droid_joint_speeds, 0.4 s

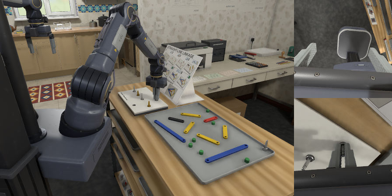R joints -4 52 -40 84 17 44 -14, 509 -377 43, 0 0 -100, -34 -94 0, 7. L joints -16 9 0 98 -20 79 21, 402 192 326, 0 0 -100, 0 -100 0, 110. Torso joints 558. Base. Camera -544 -484 536, 89 14 -42, 14 -99 -2

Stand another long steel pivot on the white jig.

[0.00, 0.00, 0.00, 0.00, 0.00, 0.00, 0.01, 0.84, 0.00, 0.00, 0.00, 0.00, 0.00, 0.00, 0.00, 0.00, 0.000, 0.000, 0.000, 0.000]
